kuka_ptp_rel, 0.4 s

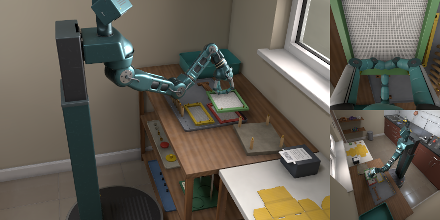R joints -21 55 78 -36 -104 -145, 618 133 106, -1 -7 -100, -84 54 -3, 12, tips 0 -7 135, 6 4 135, -25 15 136. Torso joints 479. Base. Camera -92 -1473 1056, 21 83 -52, 97 -24 0

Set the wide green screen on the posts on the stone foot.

PTP_REL {A1 8.75, A2 2.26, A3 -4.40, A4 3.68, A5 4.81, A6 -3.82}
GRIP(0.0)
